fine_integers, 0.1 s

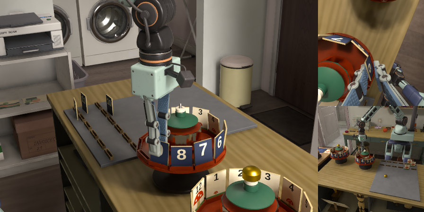R 440 -355 143, 0 0 -100, -83 -55 0, 16. Base. Camera 119 -1088 582, 37 84 -40, 91 -42 -3
43977,-35495,14341,-27661,14871,32,1597,0,0,0

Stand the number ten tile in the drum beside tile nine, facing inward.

43332,-34414,15788,-27667,14870,23,1600,-21,-5,-1
